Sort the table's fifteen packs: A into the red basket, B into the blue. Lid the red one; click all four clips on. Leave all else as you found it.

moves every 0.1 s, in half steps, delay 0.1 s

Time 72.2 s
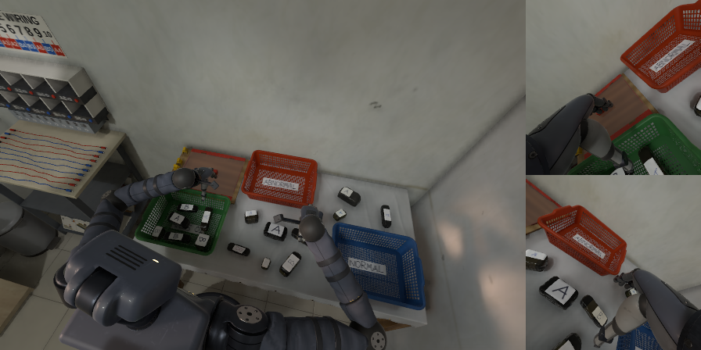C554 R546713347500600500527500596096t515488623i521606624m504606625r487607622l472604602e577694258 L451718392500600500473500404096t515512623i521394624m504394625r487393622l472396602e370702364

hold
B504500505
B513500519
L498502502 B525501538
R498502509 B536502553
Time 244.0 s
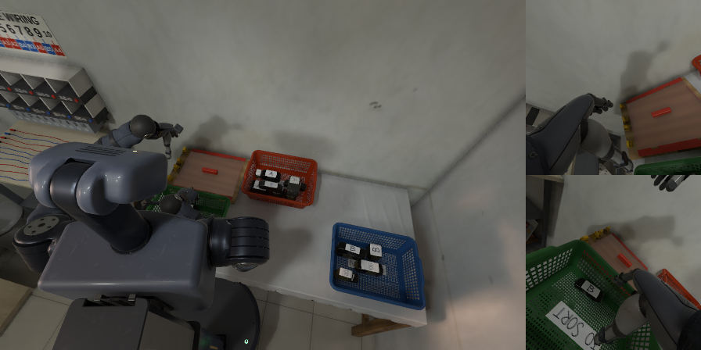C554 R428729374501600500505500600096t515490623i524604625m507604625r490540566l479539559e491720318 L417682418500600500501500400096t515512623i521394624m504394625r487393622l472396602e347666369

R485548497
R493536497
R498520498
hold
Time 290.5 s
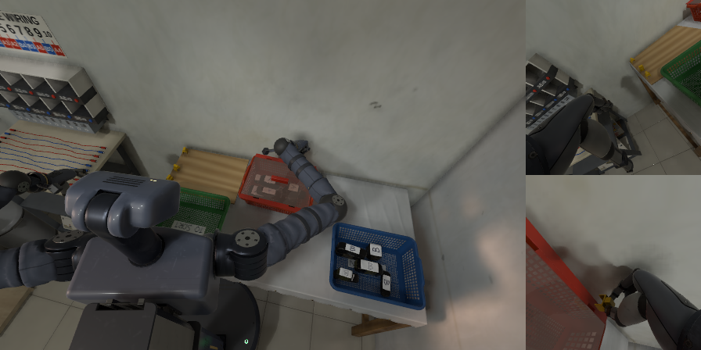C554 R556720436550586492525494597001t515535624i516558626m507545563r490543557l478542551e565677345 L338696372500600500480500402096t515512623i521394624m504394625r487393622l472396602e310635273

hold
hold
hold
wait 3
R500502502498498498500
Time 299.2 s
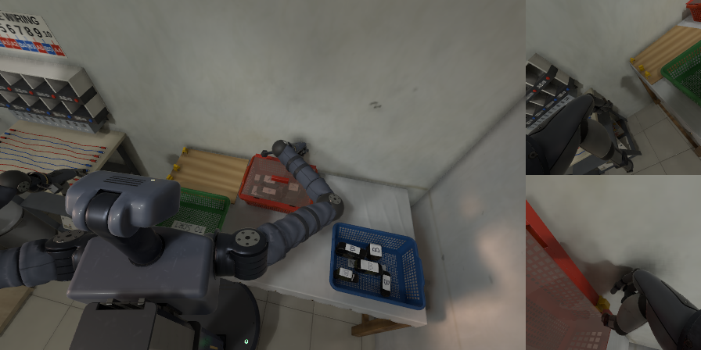C554 R554723437551585491525496597028t515517624i517578625m507544568r490541560l478541554e563679347 L338696373500600500480500402096t515512623i521394624m504394625r487393622l472396602e310635273

R407490502503504516500i499497500m500500505r500498503l501498503
R394496503504504518500r500499503l501499503
R392500501504506520500m500500502
R392500501504506522500l500500501
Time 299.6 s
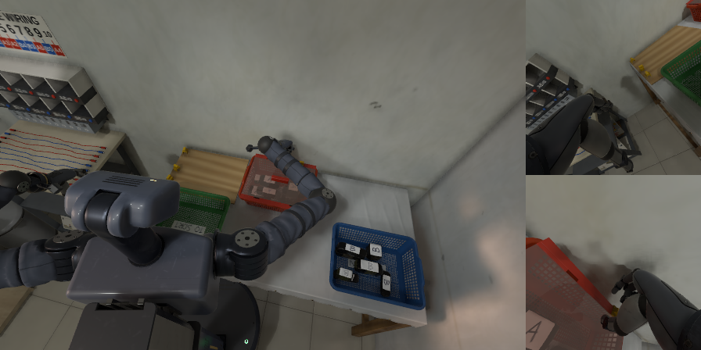C554 R533721437540591492528496596028t515517624i516576625m507544573r490539564l479539558e558680353 L338696373500600500480500402096t515512623i521394624m504394625r487393622l472396602e310635273

R392498501507506523500r500501501l500500501e460514534
R392498501507506523500r500501501e456514535
R392500501507506523500r500501501e454516534
R392500501507506523500r500500501
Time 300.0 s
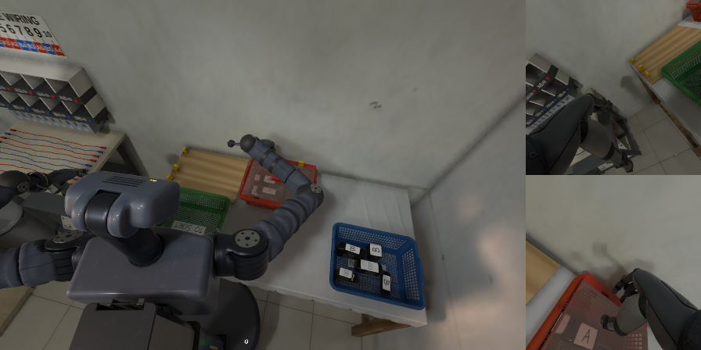C554 R509721437524597494534497594028t515517624i516576625m507544574r490540565l479539559e549684360 L338696372500600500480500402096t515512623i521394624m504394625r487393622l472396602e310635273

R392500501507506525500
R392500501509508525500
R392500499509508525500
R392498499509506525500e443518523
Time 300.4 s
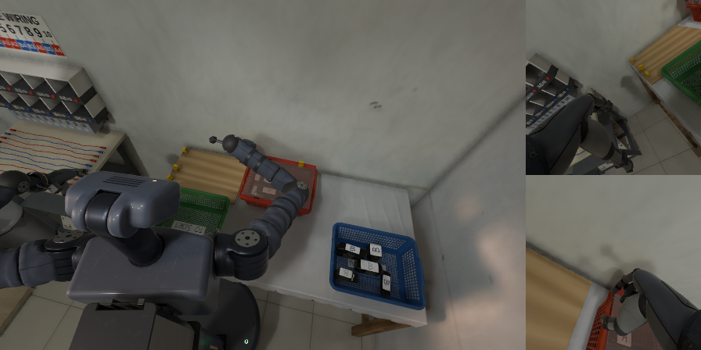C554 R485722438506600500539498592028t515517624i516576625m507544574r490540566l479539560e538689367 L338696372500600500480500402096t515512623i521394624m504394625r487393622l472396602e310635273

R392500501509506525500e443518520
R392500501511506524500e438518518
R392502499511506522500
R394502499511506522500
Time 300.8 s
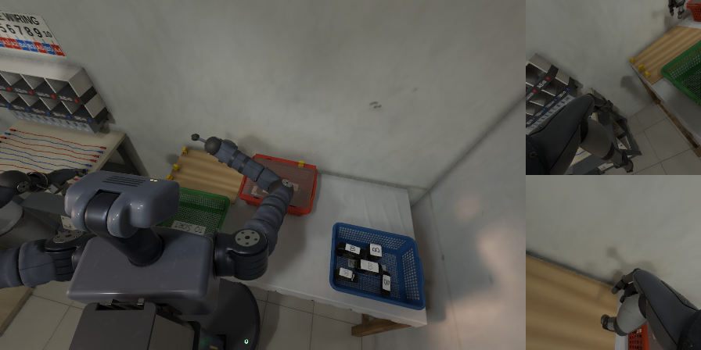C554 R461721438488599507543499590028t515517624i516576625m507544574r490540566l479539560e525693371 L338696373500600500480500402096t515512623i521394624m504394625r487393622l472396602e310635273

R392500499511506522500
R392502499511506522500e430514508
R392502499511506522500e428512506
R392504501510506520500e425512503
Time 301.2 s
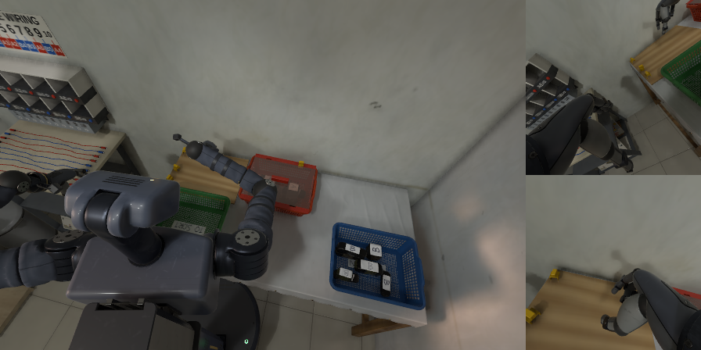C554 R437722439473595515548500588028t515517624i516576625m507544574r490540566l479539560e510697373 L338696372500600500480500402096t515512623i521394624m504394625r487393622l472396602e310635273

R394514501510506518500e422514497
R398524500510506518500e427514492
R414540499509504516500e441514489
R434552499509502513500e460504494
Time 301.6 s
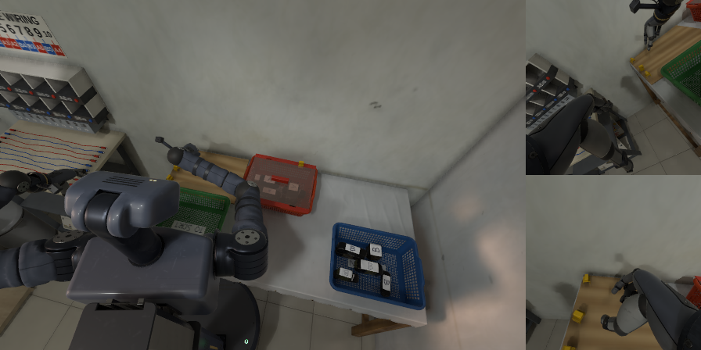C554 R414725439461589523551501586028t515517624i516576625m507544574r490540566l479539560e494699373 L338696372500600500480500402096t515512623i521394624m504394625r487393622l472396602e310635273

R459558498505502507500e479498498
R480554500e490496502
R494544499500500502500e498496502
R498532500e502496502
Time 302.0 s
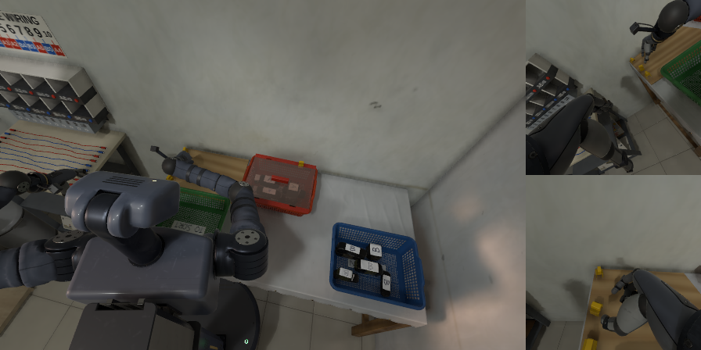C554 R406737439458587526552500585028t515517624i516576625m507544574r490540566l479539560e487700372 L338696372500600500480500402096t515512623i521394624m504394625r487393622l472396602e310635273

R502518500
R502506500
hold
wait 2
R487504509500502500500t500505500i500496500e483486505
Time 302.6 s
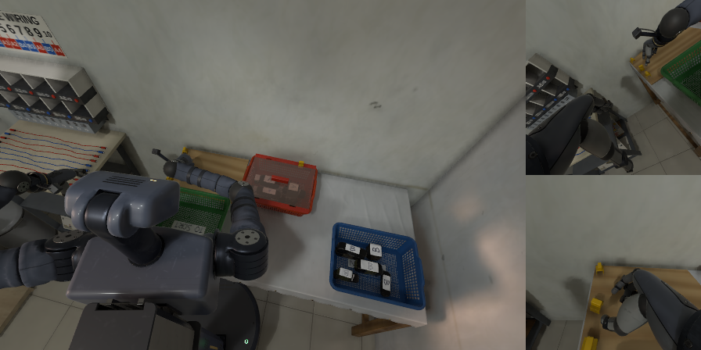C554 R405740439457586526552500585028t515517624i516576625m507544574r490540566l479539560e487699373 L338696372500600500480500402096t515512623i521394624m504394625r487393622l472396602e310635273

R474510515500504500500e465474507
R469514518500504500500i500496500e456472507
R473518518t500504500i500496500e460476504
R484520511500502500500e473488499
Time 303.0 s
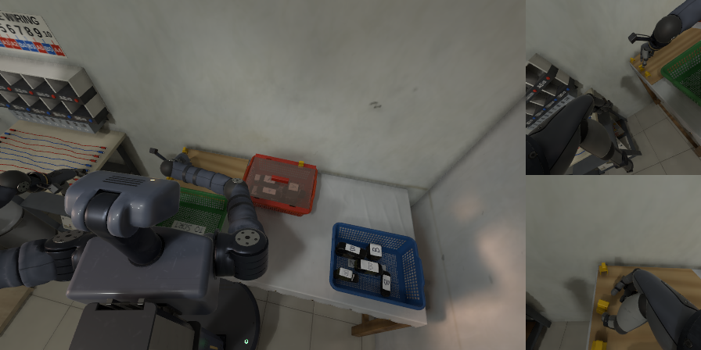C554 R401742442457586527554500584022t515522624i516572625m507544574r490540566l479539560e481695374 L338696373500600500480500402096t515512623i521394624m504394625r487393622l472396602e310635273

R495520503t500503500i500496500
Rt499503500i499497500
R502504500t499504500i499496500
Rt500504500i500496500
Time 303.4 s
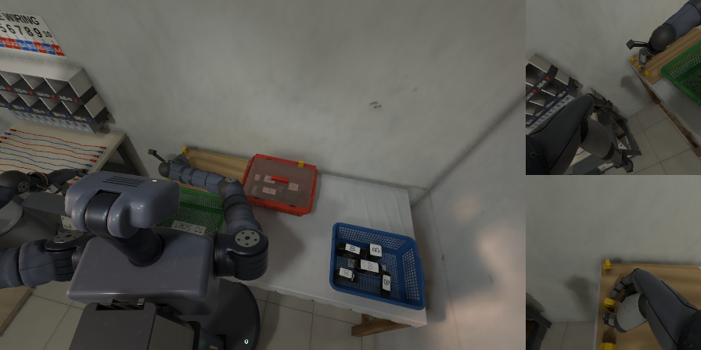C554 R399746443458586527555500584016t515525624i515568625m507544574r490540566l479539560e477694373 L338696372500600500480500402096t515512623i521394624m504394625r487393622l472396602e310635273

Rt500504500i500496500
Rt500504500i500496500
Rt500504500i500496500
Rt500504500i500496500
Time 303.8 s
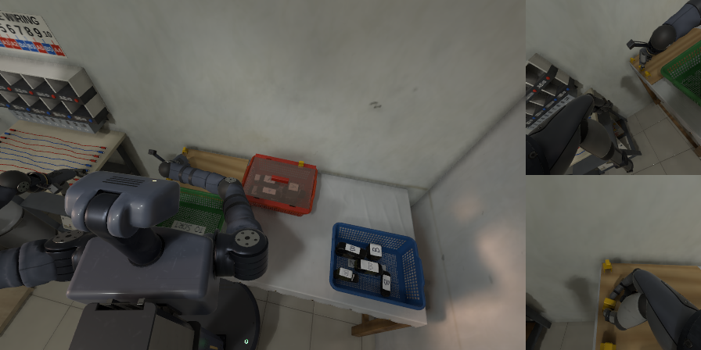C554 R399746443458586527555500584009t515530624i515564625m507544574r490540566l479539560e478694373 L338696373500600500480500402096t515512623i521394624m504394625r487393622l472396602e310635273

Rt500504500i500496500
Rt500504500i501495500
Rt500504500i501495500
Rt500501500i500499500
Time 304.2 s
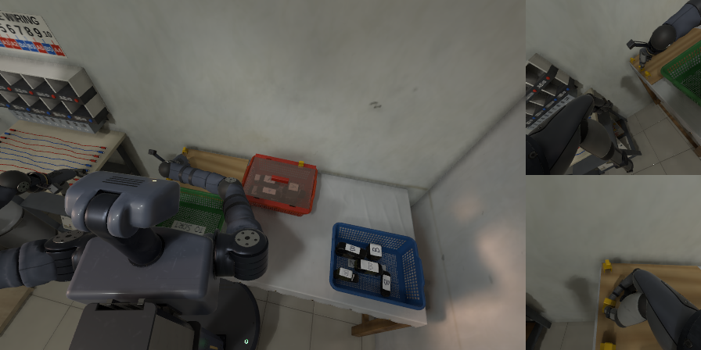C554 R399746443458586527555500584003t515534624i516559626m507544574r490540566l479539560e478694373 L338696372500600500480500402096t515512623i521394624m504394625r487393622l472396602e310635273

Rt501507498i501493498m500500499r500501499l500500499
R500498500t501513495i502487495m500500497r500500497l501500497
R500480500t502517494i503483493
R500456500t501511496i502488495m500500497r500500497l501501497
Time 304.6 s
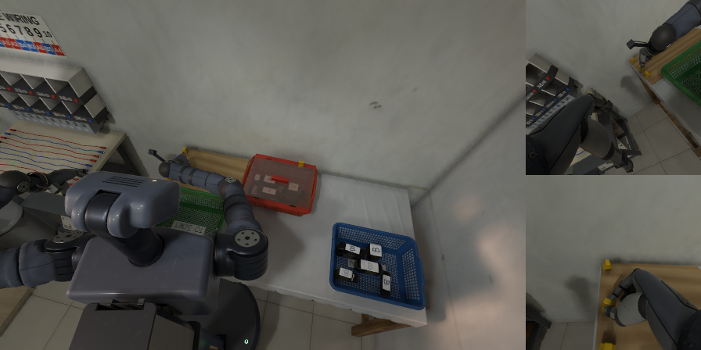C554 R399746443458586527555500584001t515535624i516559626m507544573r491540565l479539558e478694373 L338696372500600500480500402096t515512623i521394624m504394625r487393622l472396602e310635273

R500434500t500506498i501492497m500500497r500500497l501500497e511468516
R502420500m500500497e515448524
R510406500500498500500m500500497r499500497l500500498e526440527
R527402501500496500500m500500497l500500498e540436529
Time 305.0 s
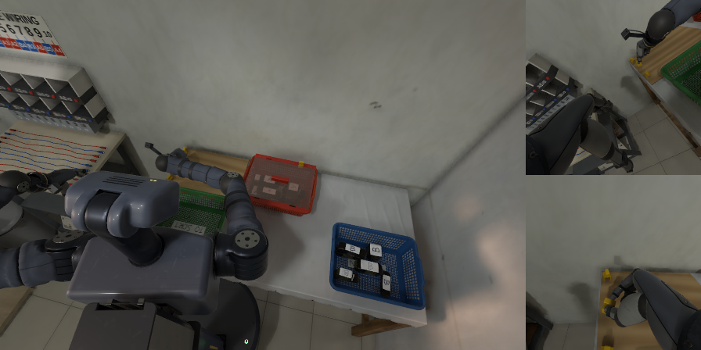C554 R399733443457586527555500584001t516535624i516559625m507544569r491540561l480539555e480687377 L338696373500600500480500402096t515512623i521394624m504394625r487393622l472396602e310635273

R555418499500496500500t500507498m500500497r500501498l500501498e568452523
R584440500500496500500t500509497i502490496m500500497r500501498e589468517
R604466500500496500500t500510497i502488496m500500497l500501499
R610484500500494500500t500512496i502486495r499501498l500501499
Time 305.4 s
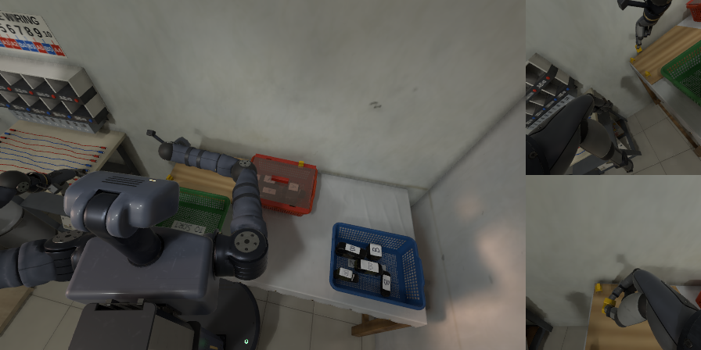C554 R410716443457586527553500585001t516535624i516559625m507544566r490540558l479540553e494677382 L338696372501600500480500402096t515512623i521394624m504394625r487393622l472396602e310635273

R612496498500494500500t500514495i502485494m500501498e615502485
R611500496500494500500t501515494i503483493r500501499l500501499e608494480
R612500490500496498500t500510497i502488496r500502499
R611500482500496498500t501509498i502490497
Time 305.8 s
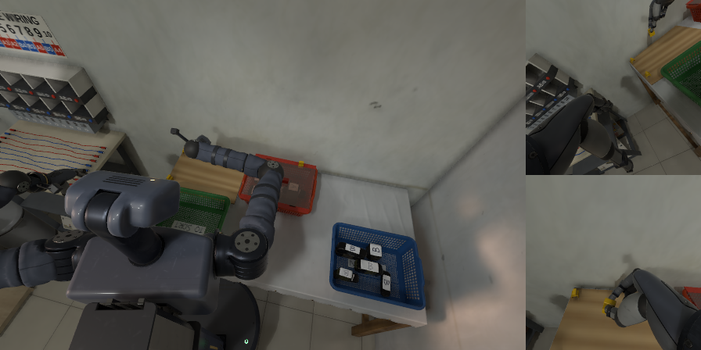C554 R434713443456586526549499587001t515536624i516558625m507545563r490541557l478541551e518677379 L338696373500600500480500402096t515512623i521394624m504394625r487393622l472396602e310635273

R607500475500494500500t500506499i501493498
R606500469500494500500t500506498e605494444
R605500463500494500500i501492497e598486440
R602500457500494500500t500507498i501491497e596486430
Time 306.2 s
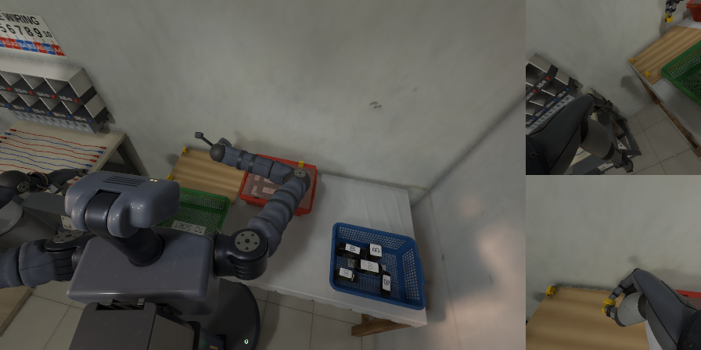C554 R457714437456586524546499589001t515536624i516559626m507545563r490543556l478542551e541676369 L338696373500600500480500402096t515512623i521394624m504394625r487393622l472396602e310635273

R598500450500494500500t501509497i502490496e589484423
R597500446500494500500t500507498i501493498
R595500442
R592500439500496500500t500508498i501491497
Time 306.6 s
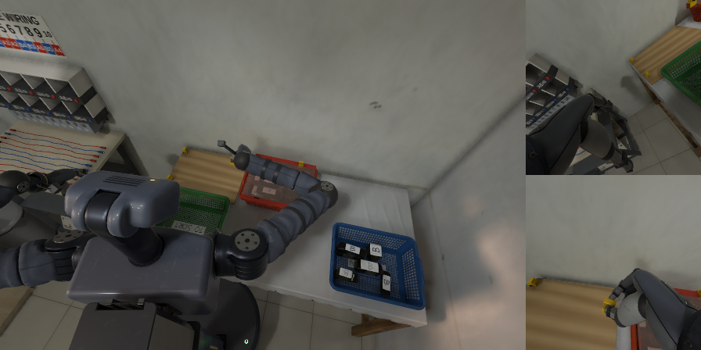C554 R479713427455586523542498591001t516535624i516559625m507545563r490543556l478542551e560673352 L338696373500600500480500402096t515512623i521394624m504394625r487393622l472396602e310635273

R589500435502494500500t500506498i501492497e564468393
R589500433502494500500t501508498i502490497e557458387
R588500431500494500500t500506498i501492497
R586500430500494500500
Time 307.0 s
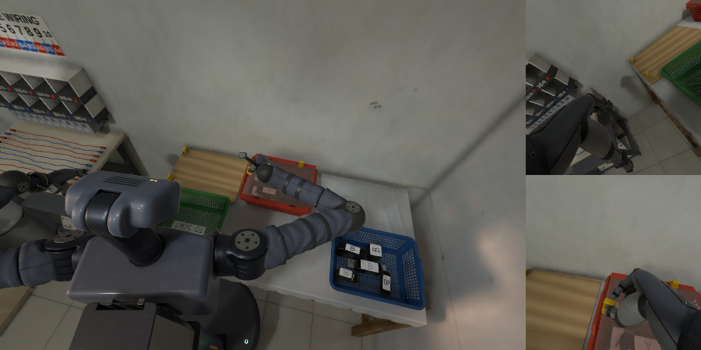C554 R498713413454586523539497592001t515535624i516559625m507545563r490543556l478542551e574667330 L338696373500600500480500402096t515512623i521394624m504394625r487393622l472396602e310635273

R584500428500494500500t500507498
R584500430500494500500t500507498i501493498
R586500430r500500501
R584500428500496500500m500500501
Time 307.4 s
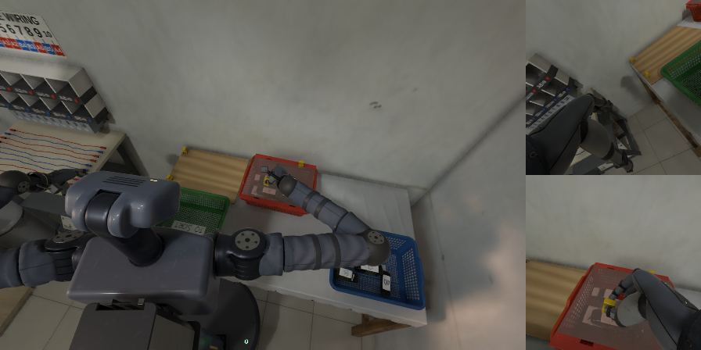C554 R516714398453586521535496594002t515535624i516559625m507545563r490543556l478542551e580659302 L338696372500600500480500402096t515512623i521394624m504394625r487393622l472396602e310635273

R582500429500494500500
R582502431
R575504438500496500500e471442426
R565510448
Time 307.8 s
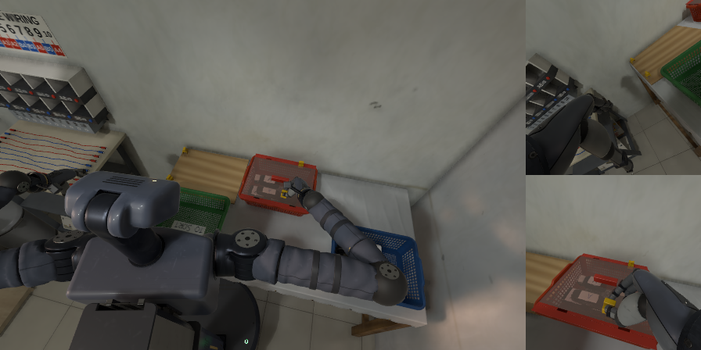C554 R534714382453586520532496595001t515536624i516559625m507545564r490543557l478542551e576647278 L338696372500600500480500402096t515512623i521394624m504394625r487393622l472396602e310635273

R547522462500498498500
R532534475500498498500
R514536487
R505528495
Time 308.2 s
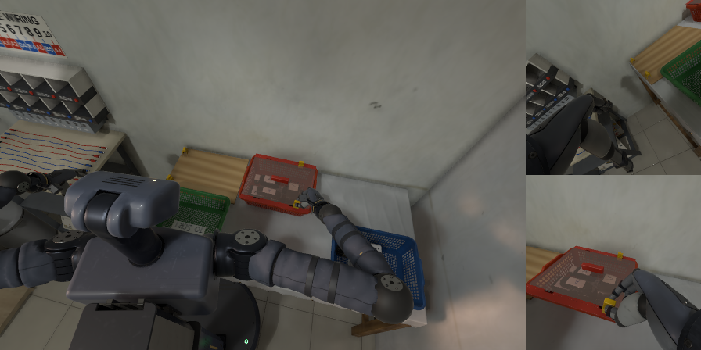C554 R545718373453586519531496595001t515536624i516559625m507545564r490543557l478542551e572641271 L338696372500600500480500402096t515512623i521394624m504394625r487393622l472396602e310635273

R500516498
hold
hold
hold
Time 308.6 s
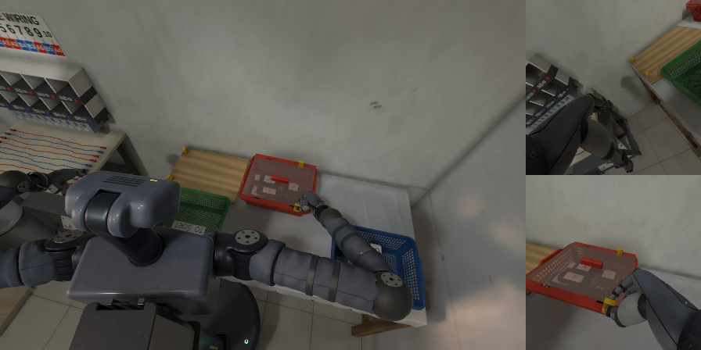C554 R546722373453586519531496595001t515536624i516559625m507545564r490543557l478542551e573642272 L338696372500600500480500402096t515512623i521394624m504394625r487393622l472396602e310635273

hold
hold
R500500500
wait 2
R498500502
R493502504500498500500
R489502504502498500500
R489502504502498500500
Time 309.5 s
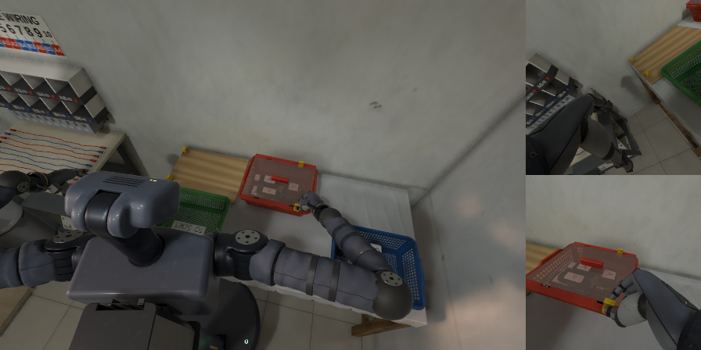C554 R545722373453586519530496595001t515536624i516559625m507545564r490543557l478542551e573642273 L338696372500600500480500402096t515512623i521394624m504394625r487393622l472396602e310635273

R489502504
R491502506
R491502506502498500500
R491502506
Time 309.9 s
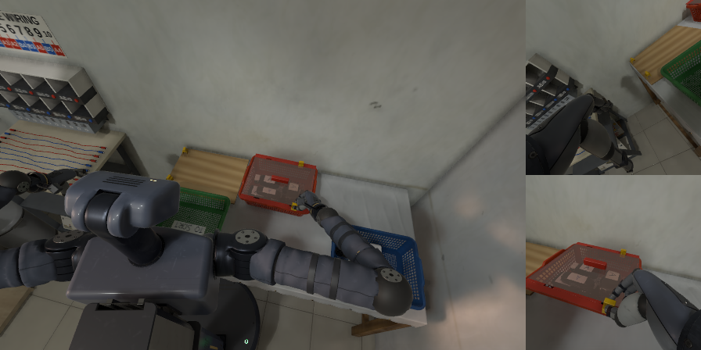C554 R543722374453586519529495596001t515536624i516559625m507545564r490543557l478542551e574642275 L338696372500600500480500402096t515512623i521394624m504394625r487393622l472396602e310635273

R491502504
R495500503
hold
R500504500
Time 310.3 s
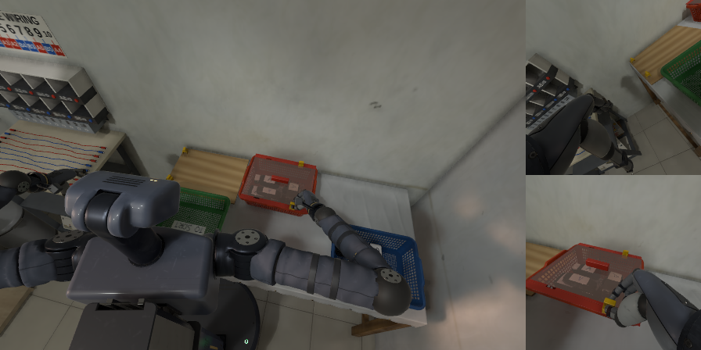C554 R541723375453586519528494596001t515536624i516559625m507545564r490543557l478542551e574644275 L338696372500600500480500402096t515512623i521394624m504394625r487393622l472396602e310635273

R500510500
R500510500
R500510500
R502514498t500508498i502490497r500500499
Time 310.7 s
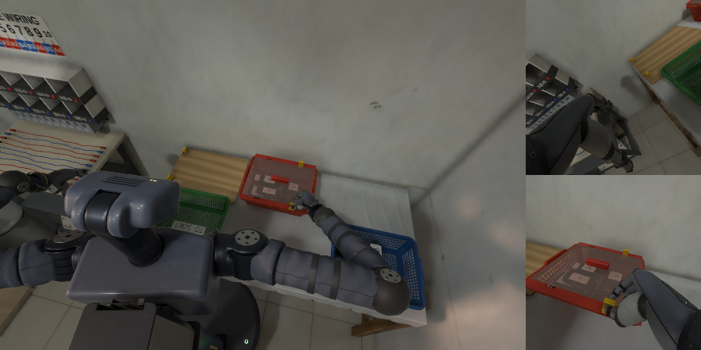C554 R541724375453586519528494596001t516536624i516559625m507545564r490543557l478542551e574645275 L338696372500600500480500402096t515512623i521394624m504394625r487393622l472396602e310635273

R500500500t499510497i502487496m499500499
hold
Rm500500499
Rt500510497
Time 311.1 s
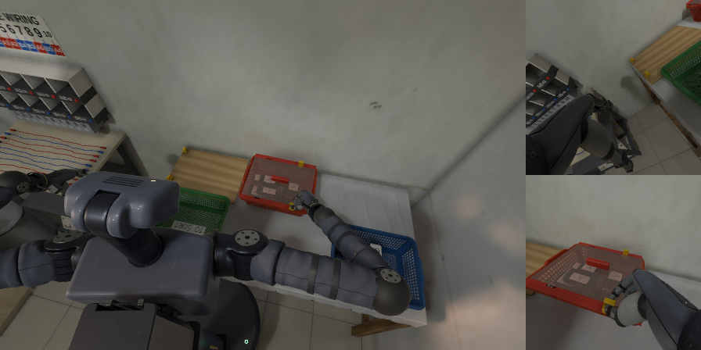C554 R541724375453586519528494596001t516536624i516559626m506545563r490543556l478542551e574645275 L338696372500600500480500402096t515512623i521394624m504394625r487393622l472396602e310635273

R502500498
hold
hold
R502500502502500498500
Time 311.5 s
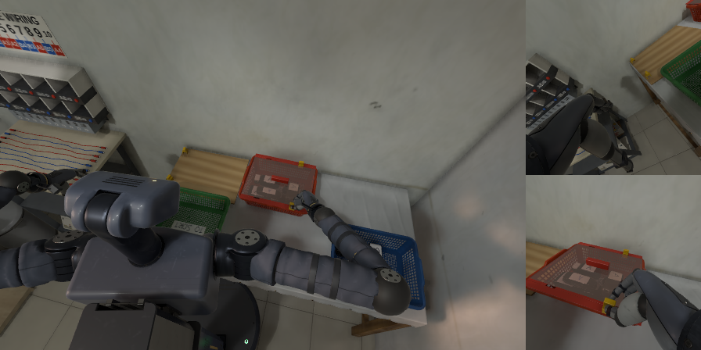C554 R541724375453586519528494596001t516536624i516559626m507545563r490543556l478542551e574645275 L338696372500600500480500402096t515512623i521394624m504394625r487393622l472396602e310635273

hold
hold
R502502500
R500506500
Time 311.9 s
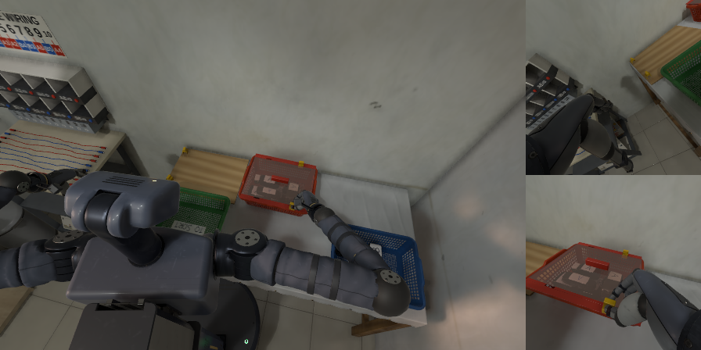C554 R541724375454586520528493596001t516536624i516559626m507545563r490543556l478542551e574646275 L338696372500600500480500402096t515512623i521394624m504394625r487393622l472396602e310635273

R500510500t499511496i502487495
R500514500t500512496i503485494
R500500500t499514495i503482493
Rt501515495i503483493
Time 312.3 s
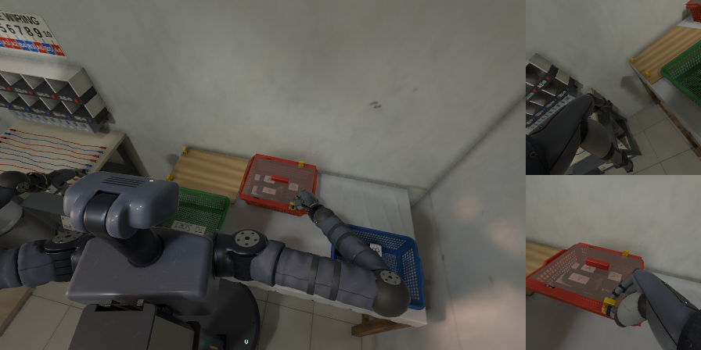C554 R541724375454586520528492596001t516536624i516559626m507545563r490543556l478542551e575646275 L338696372500600500480500402096t515512623i521394624m504394625r487393622l472396602e310635273

hold
hold
hold
hold
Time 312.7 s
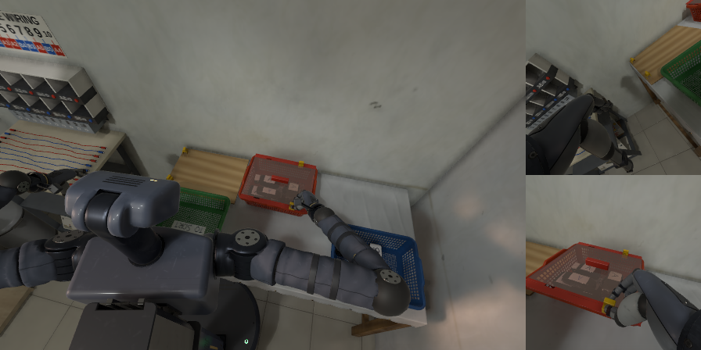C554 R541724375454586520528493596001t516536624i516559626m507545563r490543556l478542551e574646275 L338696372500600500480500402096t515512623i521394624m504394625r487393622l472396602e310635273

hold
R500500498
hold
R500500498t500514495
Rt500509497i502489496
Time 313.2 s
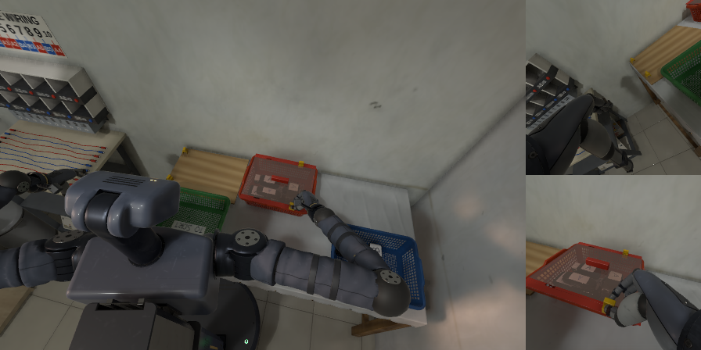C554 R541724375454586520528493596001t516536624i516559625m507545563r490543556l478542551e574646275 L338696372500600500480500402096t515512623i521394624m504394625r487393622l472396602e310635273

R500506500t499506498i501492497
R500510500
R500514500t499507498i501491497
R500500500t500509497i502488496
